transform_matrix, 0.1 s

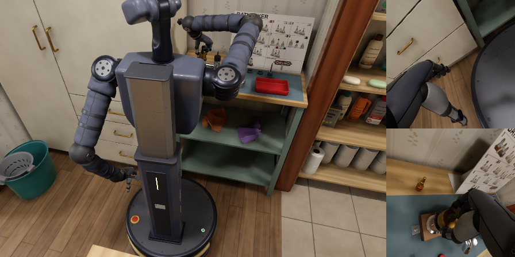R 571 -78 974, 0 1 -100, 73 -69 -1, 23, tips 15 21 125, 15 74 126, 6 43 72, -10 40 64, -21 39 58. L 68 242 408, 0 0 -100, -100 0 0, 96, tips 15 12 123, 21 -106 124, 4 -106 125, -13 -107 122, -28 -104 102. Base. Camera -770 -229 1673, 72 10 -68, 16 -99 1
right matrix: 0.688 0.726 0.002 0.571 0.726 -0.687 0.015 -0.078 0.012 -0.009 -1.000 0.974; gripper: 0.023; thumb: 0.015 0.021 0.125; index: 0.015 0.074 0.126; middle: 0.006 0.043 0.072; ring: -0.010 0.040 0.064; little: -0.021 0.039 0.058
left matrix: 0.000 -1.000 0.000 0.068 -1.000 0.000 -0.001 0.242 0.001 0.000 -1.000 0.408; gripper: 0.096; thumb: 0.015 0.012 0.123; index: 0.021 -0.106 0.124; middle: 0.004 -0.106 0.125; ring: -0.013 -0.107 0.122; little: -0.028 -0.104 0.102
base: 0.000 0.000 0.000

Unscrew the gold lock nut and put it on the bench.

right matrix: 0.782 0.623 -0.001 0.571 0.623 -0.782 0.003 -0.078 0.001 -0.003 -1.000 0.974; gripper: 0.008; thumb: 0.015 0.022 0.125; index: 0.015 0.072 0.126; middle: 0.006 0.044 0.075; ring: -0.010 0.040 0.066; little: -0.021 0.039 0.059
left matrix: 0.000 -1.000 0.000 0.068 -1.000 0.000 0.000 0.242 0.000 0.000 -1.000 0.409
